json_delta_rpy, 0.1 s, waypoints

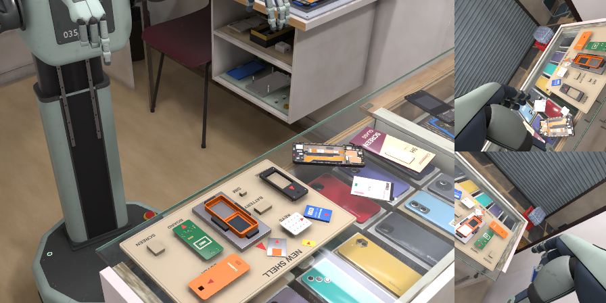R 493 -85 350, 0 0 -100, 100 0 0, 60, tips 13 -11 103, 13 89 104, 5 36 64, -8 34 57. L 462 281 317, 0 0 -100, -100 0 0, 81, tips 13 10 103, 18 -89 104, 3 -89 105, -11 -90 102. Base. Camera 1393 -347 818, -69 40 -61, 50 86 0

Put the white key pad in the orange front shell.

{"right": {"position": {"x": -1.6, "y": -3.7, "z": 0.3}, "rotation": {"roll": 0.1, "pitch": -0.1, "yaw": 0.0}, "thumb": {"thumb_x": -0.2, "thumb_y": 0.3, "thumb_z": 0.1}, "index": {"index_x": 0.6, "index_y": 0.2, "index_z": 0.3}, "middle": {"middle_x": 0.2, "middle_y": 0.6, "middle_z": -1.7}, "ring": {"ring_x": -0.3, "ring_y": 0.0, "ring_z": -1.2}}, "left": {"position": {"x": -1.0, "y": -3.3, "z": 1.0}, "rotation": {"roll": 0.1, "pitch": -0.1, "yaw": 0.0}}, "base": {"forward": 23.2, "left": 26.0, "turn_left": 0.0}}
